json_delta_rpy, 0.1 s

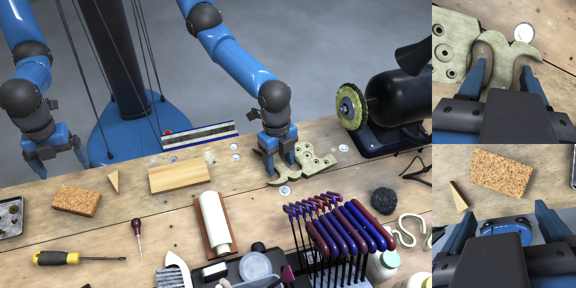R 641 -132 93, 21 3 -98, 1 -100 -3, 94. L 738 415 23, 33 9 -94, 27 -96 0, 56. Camera 1134 128 837, -52 14 -84, 26 97 0

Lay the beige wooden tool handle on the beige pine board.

{}
